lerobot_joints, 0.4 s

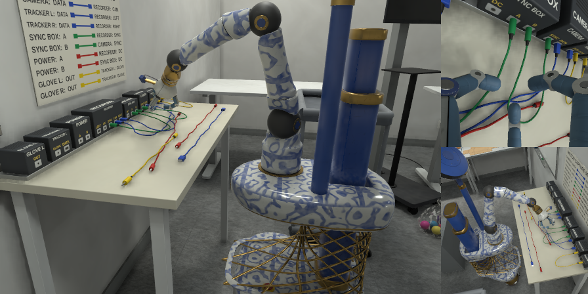R joints -58 14 -66 114 -26 28 120, 556 -115 869, 50 -44 -74, -33 -89 31, 40, tips 0 -28 133, 24 14 133, -24 14 133. Torso joints 301. Base. Camera 74 1070 1156, 18 -92 -35, -98 -19 1
{"j1.pos": -57.8, "j2.pos": 13.9, "j3.pos": -65.7, "j4.pos": 114.5, "j5.pos": -26.0, "j6.pos": 27.9, "j7.pos": 120.4, "grip.pos": 28, "thumb_x.pos": 0.0, "thumb_y.pos": -28.1, "thumb_z.pos": 132.9, "index_x.pos": 24.2, "index_y.pos": 13.5, "index_z.pos": 132.7, "middle_x.pos": -24.2, "middle_y.pos": 13.9, "middle_z.pos": 132.8, "t1.pos": 300.8, "forward.pos": 0.0, "left.pos": 0.0, "turn_left.pos": 0.0}

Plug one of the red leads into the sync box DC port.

{"j1.pos": -50.2, "j2.pos": 19.8, "j3.pos": -64.4, "j4.pos": 108.7, "j5.pos": -17.2, "j6.pos": 38.4, "j7.pos": 123.8, "grip.pos": 28, "thumb_x.pos": 0.0, "thumb_y.pos": -28.0, "thumb_z.pos": 132.9, "index_x.pos": 24.1, "index_y.pos": 13.6, "index_z.pos": 132.5, "middle_x.pos": -23.6, "middle_y.pos": 13.5, "middle_z.pos": 132.4, "t1.pos": 300.8, "forward.pos": 0.0, "left.pos": 0.0, "turn_left.pos": 0.0}
